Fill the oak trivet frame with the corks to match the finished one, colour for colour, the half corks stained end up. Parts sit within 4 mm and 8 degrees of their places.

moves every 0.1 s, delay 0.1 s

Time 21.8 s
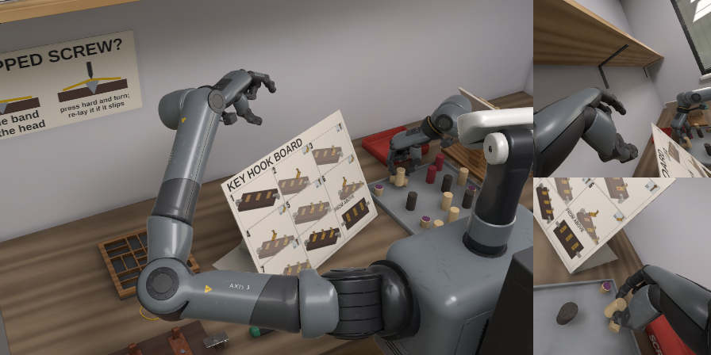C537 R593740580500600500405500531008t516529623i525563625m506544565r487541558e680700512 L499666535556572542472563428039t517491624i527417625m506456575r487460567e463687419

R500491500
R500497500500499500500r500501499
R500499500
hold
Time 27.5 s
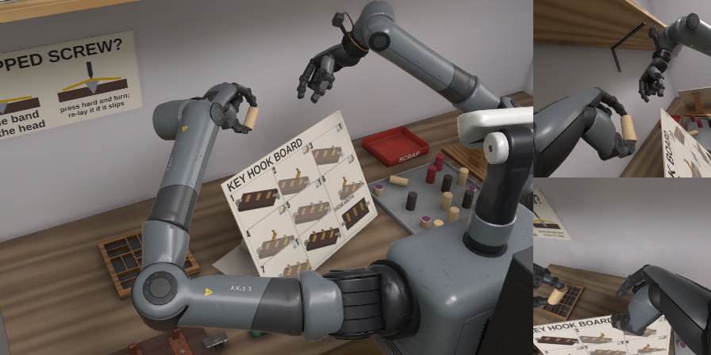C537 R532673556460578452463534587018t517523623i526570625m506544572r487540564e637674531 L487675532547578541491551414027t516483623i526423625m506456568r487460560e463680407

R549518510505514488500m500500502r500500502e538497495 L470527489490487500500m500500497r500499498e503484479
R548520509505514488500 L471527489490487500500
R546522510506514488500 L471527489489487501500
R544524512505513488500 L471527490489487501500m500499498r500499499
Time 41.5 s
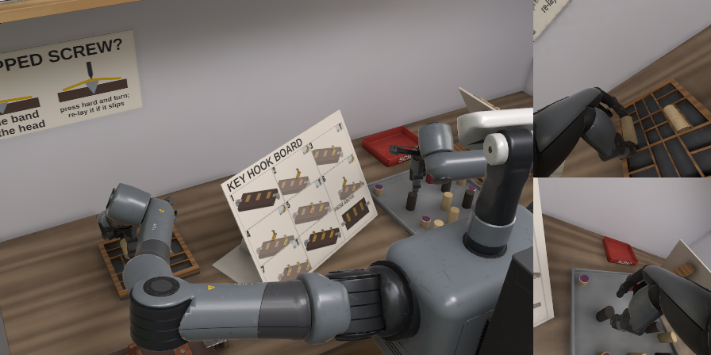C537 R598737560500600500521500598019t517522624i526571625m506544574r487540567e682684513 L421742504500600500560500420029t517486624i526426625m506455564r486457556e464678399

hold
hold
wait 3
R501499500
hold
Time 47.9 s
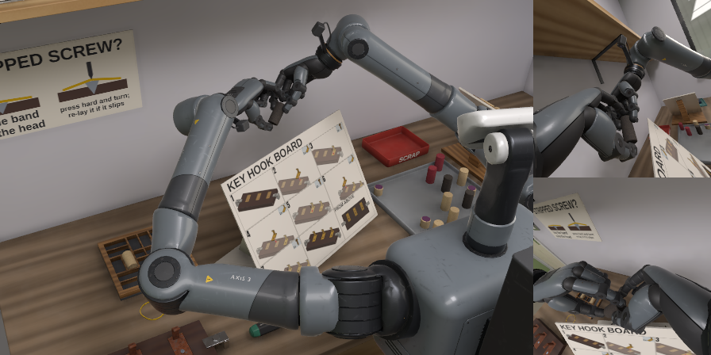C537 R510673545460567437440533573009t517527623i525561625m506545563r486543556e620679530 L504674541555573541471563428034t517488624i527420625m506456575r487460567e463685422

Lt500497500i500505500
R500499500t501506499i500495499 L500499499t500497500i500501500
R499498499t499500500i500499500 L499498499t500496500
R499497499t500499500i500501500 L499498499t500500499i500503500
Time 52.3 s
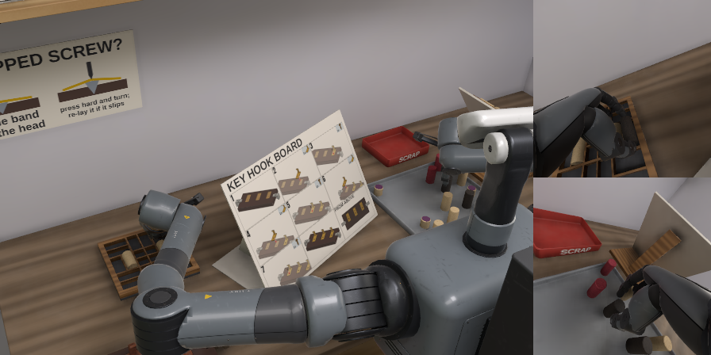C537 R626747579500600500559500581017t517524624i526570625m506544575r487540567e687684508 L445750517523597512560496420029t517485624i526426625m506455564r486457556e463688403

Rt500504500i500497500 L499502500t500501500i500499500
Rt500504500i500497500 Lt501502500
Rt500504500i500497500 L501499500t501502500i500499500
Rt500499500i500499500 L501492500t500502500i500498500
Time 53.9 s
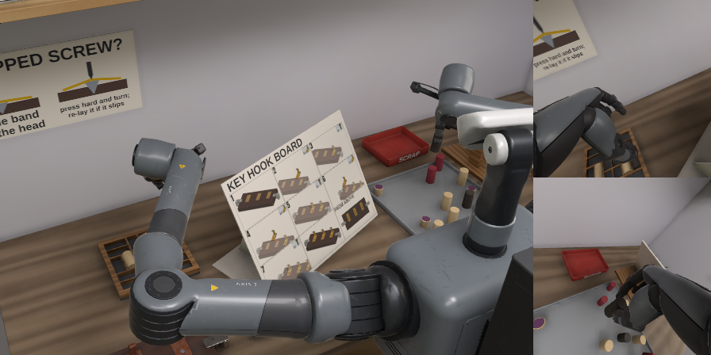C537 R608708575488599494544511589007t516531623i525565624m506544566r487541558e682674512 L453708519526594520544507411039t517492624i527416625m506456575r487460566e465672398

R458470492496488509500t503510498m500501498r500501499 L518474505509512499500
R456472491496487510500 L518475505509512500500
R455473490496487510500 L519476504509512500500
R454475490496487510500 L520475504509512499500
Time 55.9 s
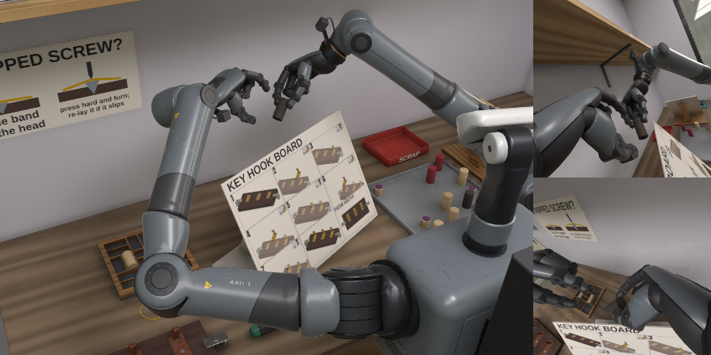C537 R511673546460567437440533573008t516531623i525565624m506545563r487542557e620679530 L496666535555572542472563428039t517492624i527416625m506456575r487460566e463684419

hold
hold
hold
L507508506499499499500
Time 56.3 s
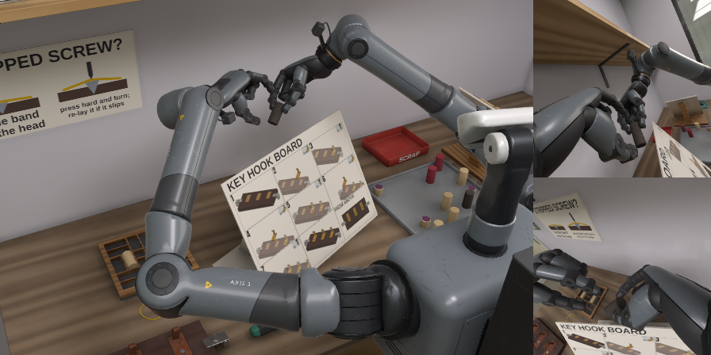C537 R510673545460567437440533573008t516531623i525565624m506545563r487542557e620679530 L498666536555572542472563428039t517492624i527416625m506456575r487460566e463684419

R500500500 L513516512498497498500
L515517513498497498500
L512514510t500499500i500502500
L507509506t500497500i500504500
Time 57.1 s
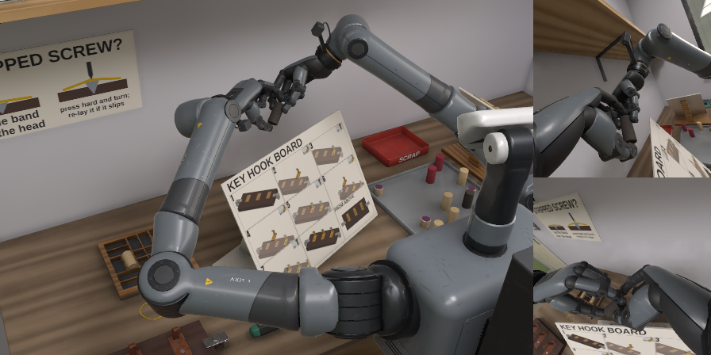C537 R510673545460567437440533573008t516531623i525565624m506545563r487542557e620679530 L504675542555572542476562425034t517489624i527420625m506456575r487460566e463686421

Rt502507498i499493498r500501500 Lt500497500i500501500
R500499500t501502499i500498499 L499499499t500496500
R499498499t500499500i500501500r500499500 L499498499t500496500
R499496499t500499500i500501500r500499500 L498497499t500496500
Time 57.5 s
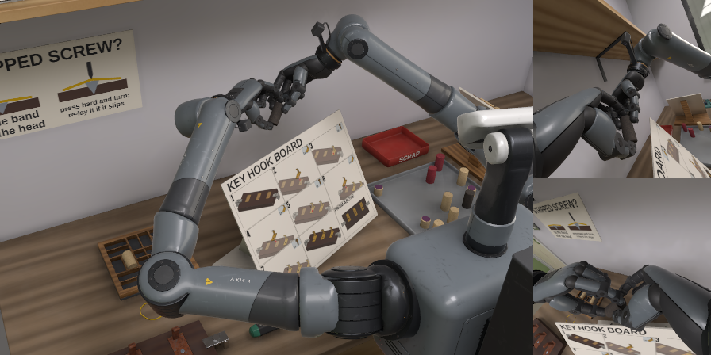C537 R510673545460567437440533573009t516530623i525565624m506545563r486543557e620679530 L504674541555572542476562425030t517486624i526422625m506456575r487460566e463686421

R501495501t500498500i500502500 L497496498t500498499i500505499
R506494506500501500500t500498500i500502500e503493501 L492494495t500494499i499509498m500500498r500500498
R514493512501502499500t500494500i500505500m500500502r500500502 L486492491499498500500t501491499i499512498m500500497r500500497
R526494516502506496500t500493500m500499506r500499505 L478494487496494501500t501490499m500500497r500500497
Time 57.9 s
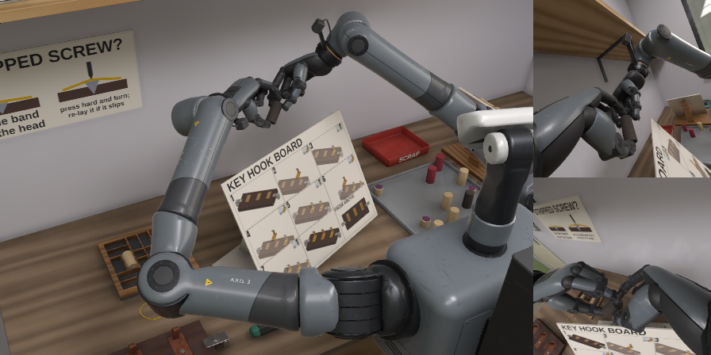C537 R511671546459567438441533574012t516528623i525568624m506545563r487542557e620678530 L502673540555572542476562425028t517485623i526424625m506456574r487460566e463686420

R537496519503510492500i500502500m500498507r500499505 L471498483493491503500t501489499m500500497r500500497e498481476
R544501521504513490500m500499507r500499506 L467504481491489504500m500500497r500500497e499478473
R547506521504514489500m500500505r500499505 L464511481490487504500t502489499m500500497r500500497e501481471
R548510520504514489500r500500504 L462519483490487504500e503483471
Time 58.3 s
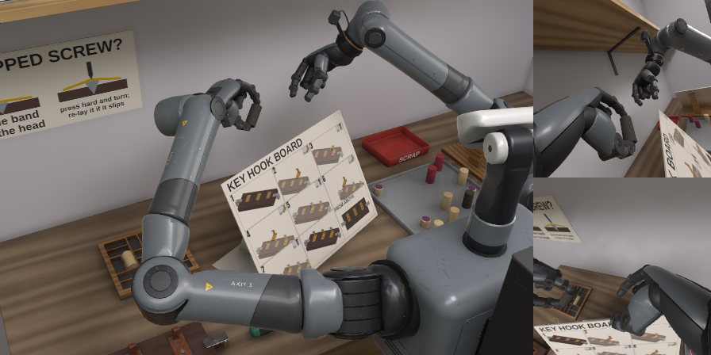C537 R528671556458575448458534584020t516521623i526572624m506543572r487540564e633675531 L488673532546579541485553416028t516484624i526424625m506456570r487460561e463677408

R548512519505514489500m500501502 L462523484490487504500m500500497r500499497e504486474
R547514519505513489500 L464523484491487504500
R547516517504513489500m500500501 L465525484491487504500m500500497r500499498
R547518517504514490500 L464525484491487504500
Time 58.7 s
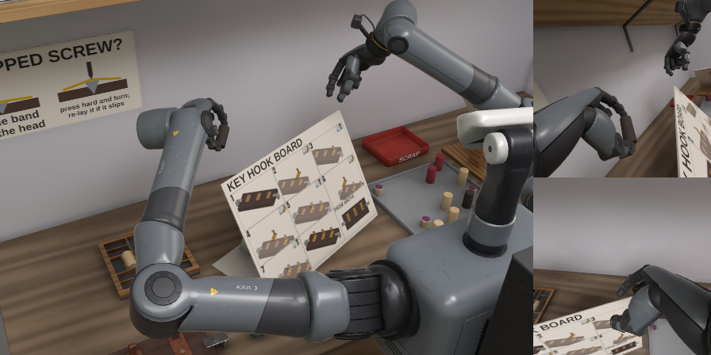C537 R549677565462584462482533593020t516521623i526571624m506544574r487540566e647675530 L471683525534586538501540408028t516484624i526424625m506456566r487459558e465672398

R546519517504514490500 L464526484491487504500m500499498r500499499
R546521516504513489500e529499491 L464525485490487504500
R545522515504513489500e528499490 L464526485490487504500
R544523515504513489500e525501490 L464525485491487504500
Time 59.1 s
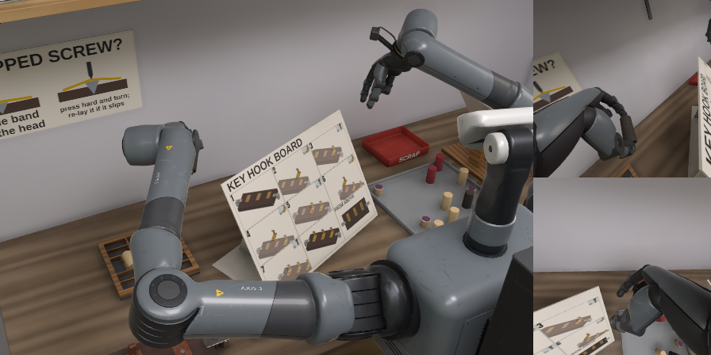C537 R569686573468592475506528596020t516521623i526571624m506544575r487540566e660675526 L455694518522593530517527405028t516484624i526424625m506455564r487458557e466668393

R544525515504513489500e523503490 L464525485491487504500
R543526515504513490500e521503490 L464524486490487504500
R542528514504513490500e521503489 L464524486490486504500
R541530514504512490500e518504490 L465526486490486504500
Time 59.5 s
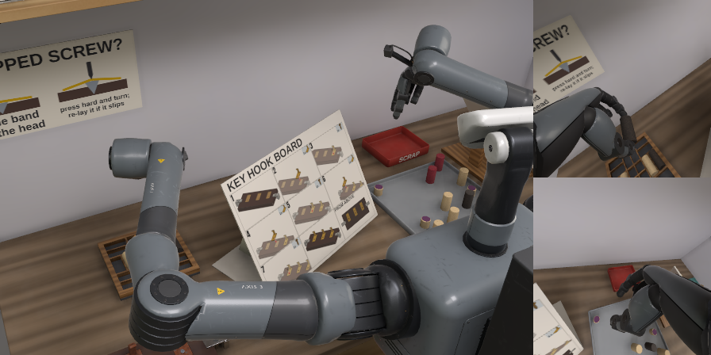C537 R588697580478597487529519594020t516521623i526571624m506544575r487540566e670676521 L439705511512597520535515407028t516484624i526424625m506455564r486458557e466669392

R539532513504512490500e517504490 L466528486491487504500
R537535512504512491500 L468531488491488504500
R535537512504512491500 L470534489491488504500
R532540511503511492500 L475538491493489504500
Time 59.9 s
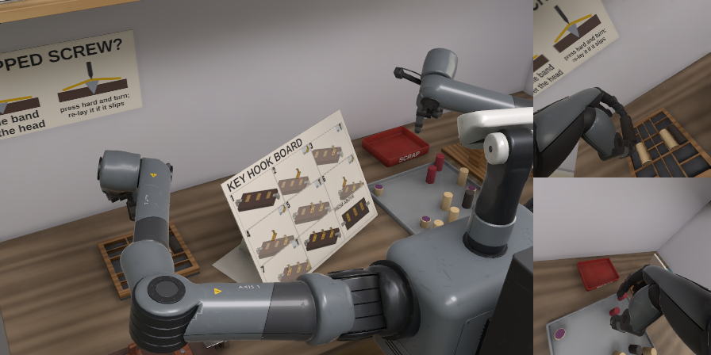C537 R604710585489599494545510589020t516521623i526571624m506544575r487541566e675678518 L425716505505599509550506413028t516484624i526424625m506455564r486458557e465672394

R528543509503510492500 L479541493494491503500
R522542507502507494500 L486539495496495502500t503489499m500500499
R514538505501503497500 L491535497498498501500
R508530502501501499500 L496528497
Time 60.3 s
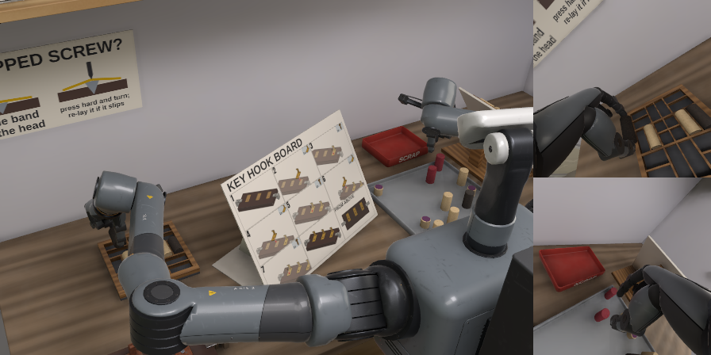C537 R616728589499600499558501581020t516521623i526571624m506544575r487541566e677683517 L416733501501600501560500420028t516484624i526424625m506455564r486458557e464679397

R504521500 L498518499
R501510500 L500510499
R500503500
hold
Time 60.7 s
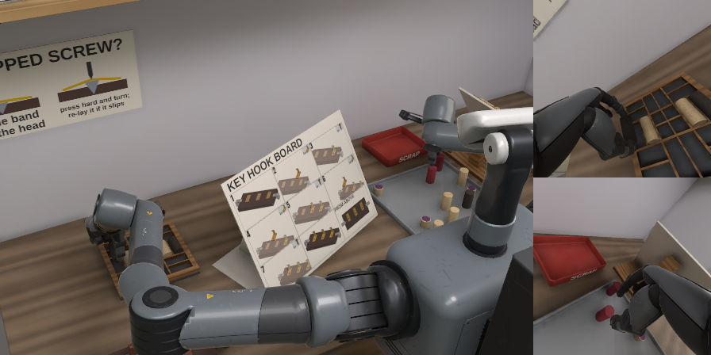C537 R618737590500600500559500581020t516521623i526571624m506544575r487541566e678686516 L415742500500600500561500420028t517484624i526424625m506455563r486458557e464682398

hold
R500511499e500500500 L500508501
R500521499 L500516501500501500500
R500523500 L500518501
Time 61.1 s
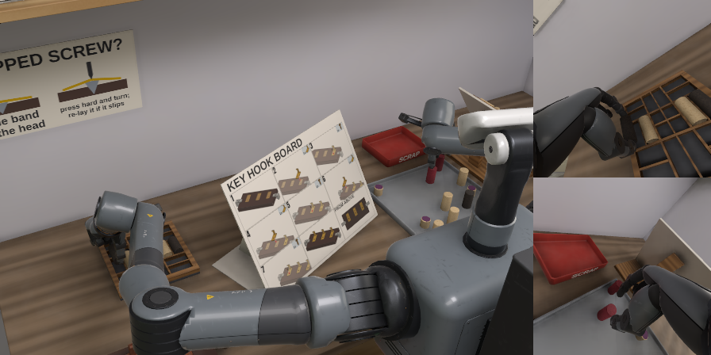C537 R618742590500600500559500581020t516521623i526571624m506544575r487541566e678686516 L415745501500600500560500420028t517484624i526424625m506455563r486458557e463684399

R500519500t501503500i500499500 L500514501500501500500
R501511500t501505500i500497500 L500509500
R501505500i500497500 L500505499t501492499i499508499
R500502500t500504500i500497500 L500503500t501497500i500503500
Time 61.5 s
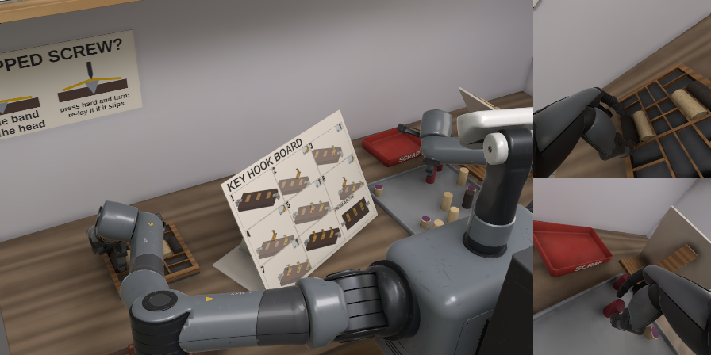C537 R618747590500600500559500581016t517525623i526570624m506544575r487540566e678689516 L415750501500600500559500420028t517484624i526424625m506455563r486458557e463686399

Rt500504500i500497500 L500503500t500501500i500499500e499498502
Ri500497500 Lt500501500i500499500
Rt500503500i500497500 L500498500t500502500i500498500
Rt500501500i500496500 L500492500t500502500i500498500
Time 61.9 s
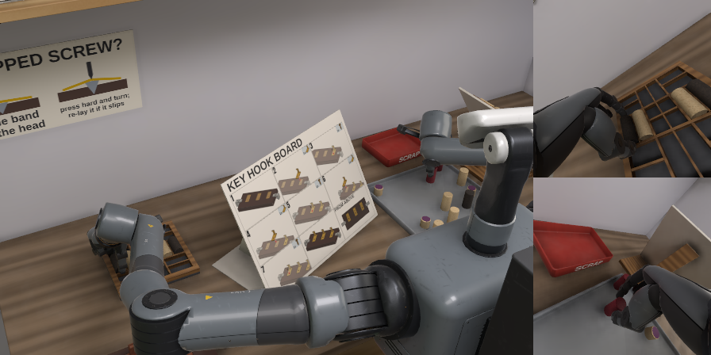C537 R618748590500600500559500581010t517528624i525566625m506544575r487541566e678689516 L415751501500600500559500420031t517486624i526422625m506455563r486458557e463685399

R500498500t500502499i500498499 L500483500t500505500i500495500m500500502r500501501
R500490500t501506498i500495498m500500497r500500498 L501472500t500505500m500501506r500501505
R500480500t501510497i499492497r500500497 L502464500m500500506r500502506
R500468499m500500497r500500497 L503458501m500500506r500501506
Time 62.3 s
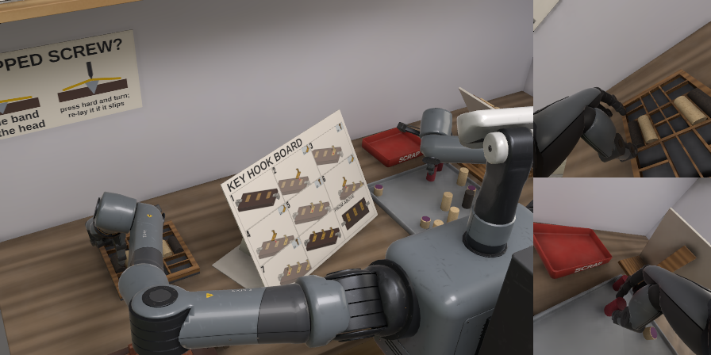C537 R618744590500600500559500581008t517530623i525565624m506544573r487541565e678687516 L415740501500600500560500420038t517491624i527417625m506456568r487459561e464681398

R497458498m500500497r500500497 L506456502501502500500i500499500m500500505r500501505
R490453496499498502500m500500497r500500497 L510456504503504499500m500501505
R484452494498496504500m500500497r500500497 L514458506504507498500r500500502
R478453490498493505500m500500497r500500497e496482502 L517459510506509497500
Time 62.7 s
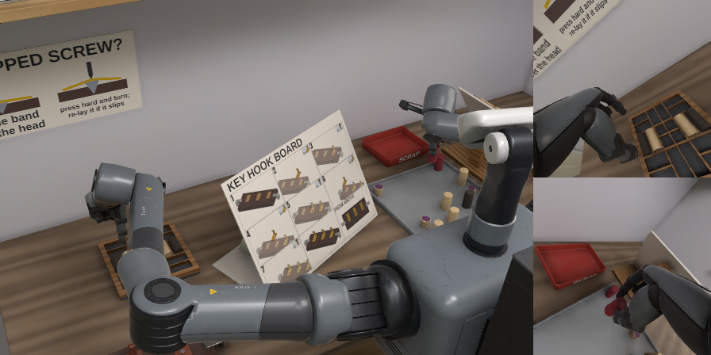C537 R614724588497600499556503583008t516530623i525565624m506544569r487541561e678682516 L419721503502600504555502416039t517492624i527417625m506456574r487460566e464675396

R473456486497490507500e498485501 L520462514507511497500
R471460483496488508500m500500497r500501497e498490501 L521466517508512497500
R469464481496488509500e496491502 L523470518509512496500
R466466480496488510500 L525472518509512496500
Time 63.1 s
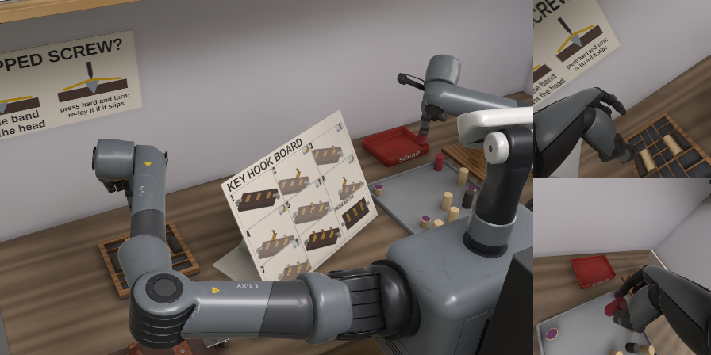C537 R602707581487599493541512590008t516530623i525565624m506544565r487541557e676676517 L429706510508599515540511409039t517492624i527417625m506456575r487460566e465673397

R464468479495487510500m500501498r500501499 L526474518509513496500
R462470479495487510500 L527474517509513496500e499499506
R461472481496487510500 L528475515509512496500e499497506
R459474482496487510500 L530475513509512497500
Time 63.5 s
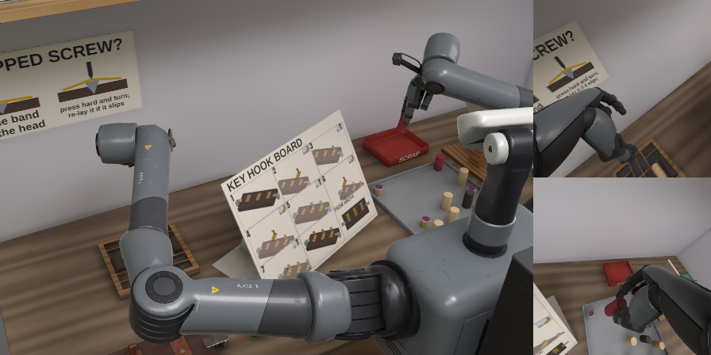C537 R585693572475595483521523595008t516530623i525565624m506545564r486542556e671674520 L441694518517595526523521405039t517492624i527417625m506456575r487460566e464672399

R458476483495486510500 L531476512509513497500
R456478485495486510500 L532476511509513496500
R454479486496487510500 L533475510509513496500
R453481488496487510500 L534474508509512496500
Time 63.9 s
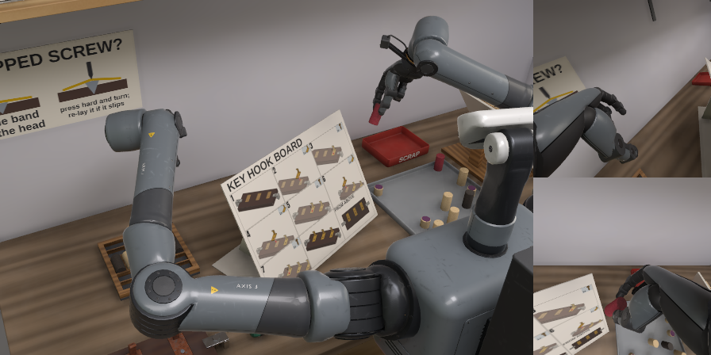C537 R568684565467590472500530595008t516530623i525565624m506545564r486542556e663675525 L453685523525591533508532406039t517492624i527417625m506456575r487460566e464673401

R452482489496487511500 L536474507509512496500
R452484490496487511500t503508498e467499509 L536475506508513496500
R451485490496487510500e466498507 L536476506508513496500
R450487490496487510500e463501506 L537477506509512496500
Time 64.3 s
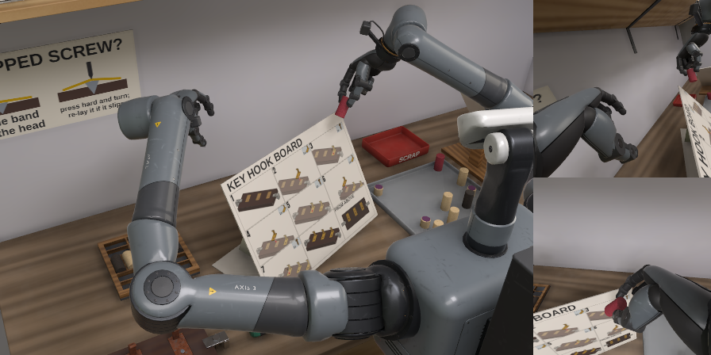C537 R547676559461583459476534591008t517530623i525565624m506545564r486542556e649675529 L469674526537585538492544410039t517492624i527417625m506456575r487460566e463675404

R449489490496487511500e462502504 L538479507509512497500
R450491488496487511500e465503501 L537483509509513497500
R452494485496487511500e465502500 L536488511509513496500
R457498483496489510500 L532495512508511496500
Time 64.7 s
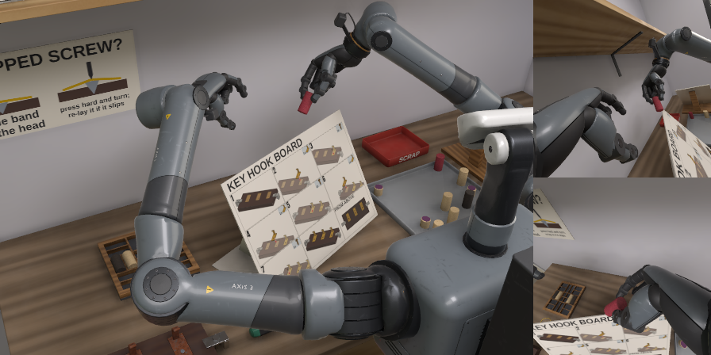C537 R522671553459572444450534580008t517530623i525565624m506545564r486542556e628675531 L488664531550576541477558421039t517492624i527417625m506456575r487460566e463680413

R464503482496491508500 L527502512506509497500
R476506484498494505500 L520506511504505498500
R486507488 L514506508502502499500e500503505
R494504493 L508504504
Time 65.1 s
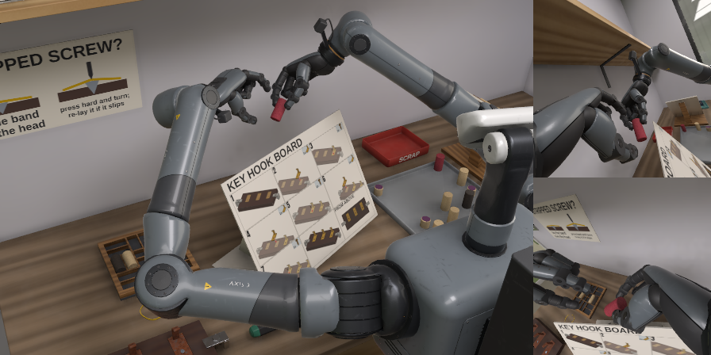C537 R511673546460567437440533573008t517530623i525565624m506545564r486542556e621678530 L497666536556572541472563427039t517492624i527417625m506456575r487460567e463684419

R499501498500500501500
R500500500 L500500499
hold
hold
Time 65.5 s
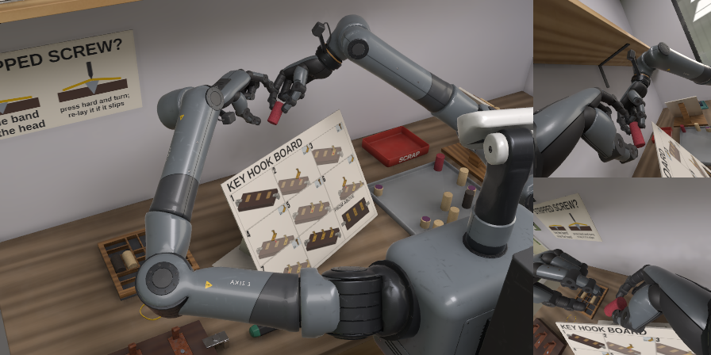C537 R510673545460567437440532573008t517530623i525565624m506545564r486542556e621678530 L498666536556572541472563428039t517492624i527417625m506456575r487460567e463684419

L500500500
L503504504
L509512510
L513516513499500500500
L513515512
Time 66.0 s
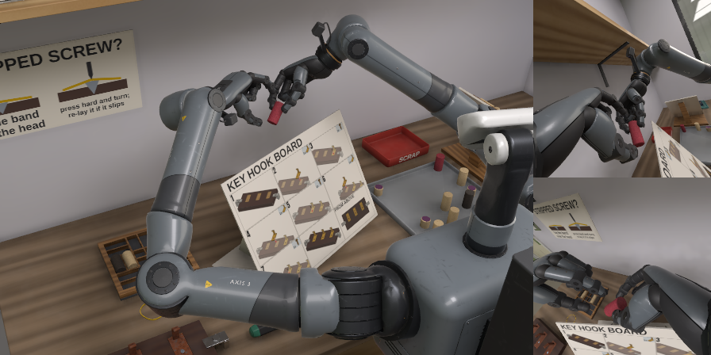C537 R510673545460567437440532573008t517530623i525565624m506545564r486542556e621678530 L500670539556572541472563427039t517492624i527417625m506456575r487460567e463686421

L510511508t500496500i500505500
L506507504
Li500505500
Lt500497500i500505500
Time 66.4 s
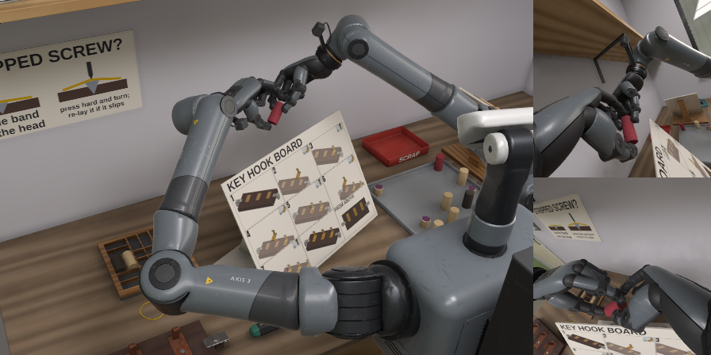C537 R510673545460567437440532573008t517530623i525565624m506545564r486542556e621678530 L504674542556572541472562427034t517489624i527420625m506456575r487460567e464687423

L500500500i500505500
Lt500497500i500501500
R500499500t501504499i500496499 Lt500496500i500499500
R499498500t501500500i500499500 L499499499t500496500
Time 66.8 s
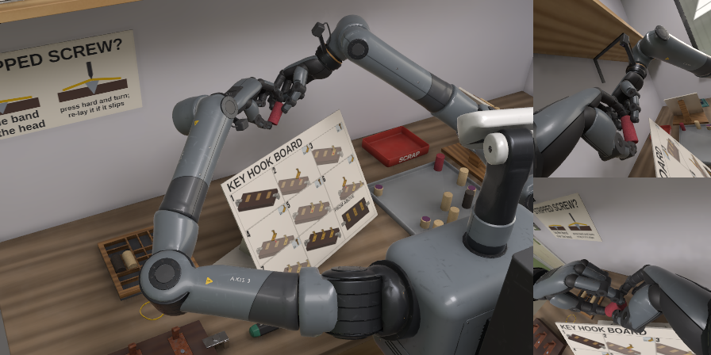C537 R510674545460567437440533573008t517530623i525565624m506545564r486542556e621678530 L504674542556572541472562427030t517486624i526423625m506456575r487460567e464687423

R499497499t500499500i500501500 L498498498t500498499i500506499
R499496499t500499500i500502500 L498497498t500495499i499511498m500500498r500500498
R503494502t500498500i500502500 L496495497t501492499i499514498m500500497r500500497
R510492506501499500500t500497500i500502500 L492492494t501490499i499511498m500500497r500500497
